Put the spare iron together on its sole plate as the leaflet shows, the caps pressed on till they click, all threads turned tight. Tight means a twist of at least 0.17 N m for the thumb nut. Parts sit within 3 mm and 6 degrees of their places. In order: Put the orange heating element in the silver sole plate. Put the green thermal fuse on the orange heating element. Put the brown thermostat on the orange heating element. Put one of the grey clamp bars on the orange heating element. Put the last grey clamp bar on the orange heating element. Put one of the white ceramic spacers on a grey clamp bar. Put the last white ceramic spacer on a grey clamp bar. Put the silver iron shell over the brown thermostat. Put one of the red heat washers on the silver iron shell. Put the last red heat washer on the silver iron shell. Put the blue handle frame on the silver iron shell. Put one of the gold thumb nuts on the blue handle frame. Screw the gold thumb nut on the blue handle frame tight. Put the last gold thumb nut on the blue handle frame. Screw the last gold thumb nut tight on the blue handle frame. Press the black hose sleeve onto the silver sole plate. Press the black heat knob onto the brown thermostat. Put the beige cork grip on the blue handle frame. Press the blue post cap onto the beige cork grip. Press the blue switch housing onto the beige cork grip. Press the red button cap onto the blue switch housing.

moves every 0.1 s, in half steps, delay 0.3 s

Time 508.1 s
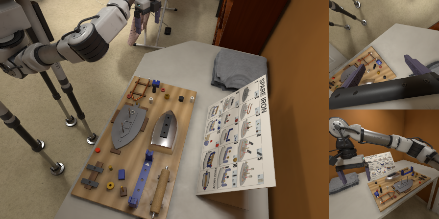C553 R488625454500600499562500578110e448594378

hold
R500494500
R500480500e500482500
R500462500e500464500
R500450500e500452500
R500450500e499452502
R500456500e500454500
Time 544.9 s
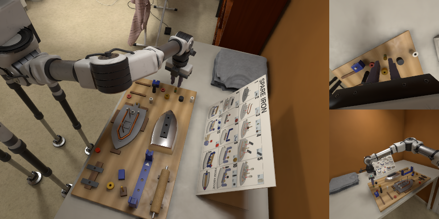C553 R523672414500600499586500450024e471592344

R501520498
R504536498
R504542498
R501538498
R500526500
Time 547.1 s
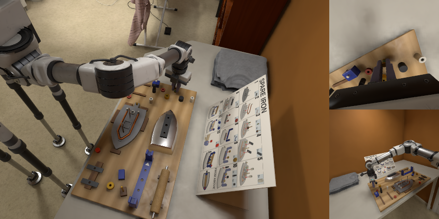C553 R523681414500600499586500450011e472596344

R423466440499488502500e452510411
R421476438500488503500e448510413
R420482437500486503500
R418488436499486502500
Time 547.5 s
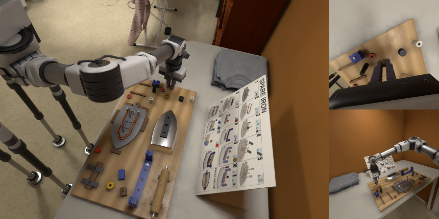C553 R514672407501600499589499454011e465591334

R415494436499486502500e434506428
R415500436499488502500e432528424
R418506436502488501500e426526429
R423516440500488500500e426516439
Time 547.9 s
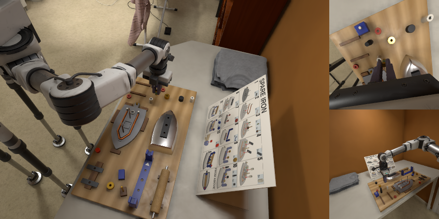C553 R498667394500600500593500462011e453590318

R431524448499490502500
R452530464499492502500
R476530479
R492520491
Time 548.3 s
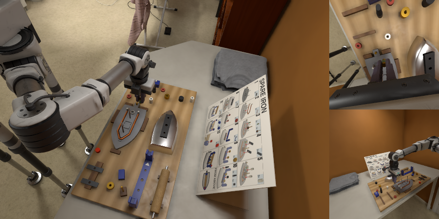C553 R481668382500600500595500470011e438594303

R498508499
hold
hold
hold
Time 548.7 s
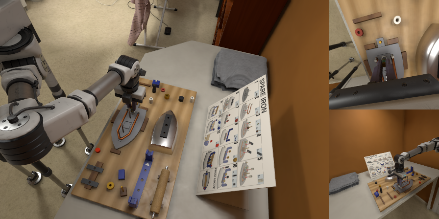C553 R475674376500600500596500474011e432597299

hold
R500502500
R500506500
R500510500
R500512500
R500512500
R500512500
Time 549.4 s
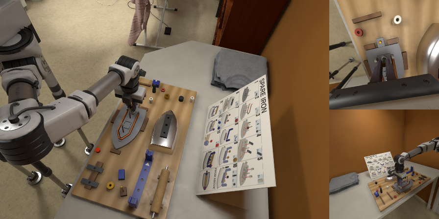C553 R475674377500600500596500474011e432597299

R500512500
R500512500
hold
R500500500
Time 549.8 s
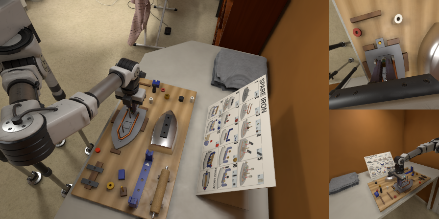C553 R475677377500600500596500474011e433598299

hold
hold
hold
hold
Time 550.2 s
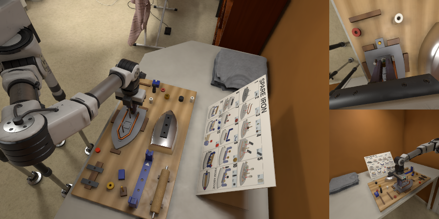C553 R475677377500600500596500474011e433598299

hold
R500502500
R500504500
R500506500
R500510500
R500512500
R500516500
R500518500
R500520500
R500522500
R502502501
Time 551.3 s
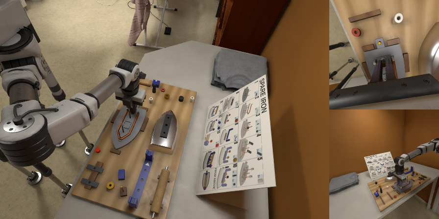C553 R475678376500600499596500474011e433598299

R500500500
hold
hold
hold
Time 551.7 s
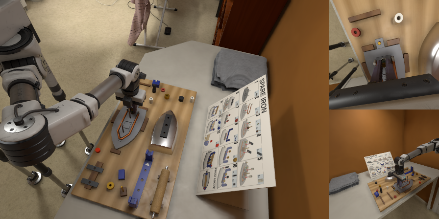C553 R475678376500600500596500474011e433599299

hold
R499498502
R499496502
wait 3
R500500500
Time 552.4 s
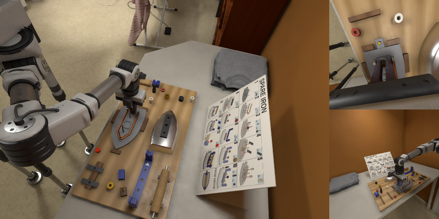C553 R475678376500600500596500474011e433598299

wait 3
R500500500500500500510
R500500500500500500509
hold
hold
R500492500
R500474500
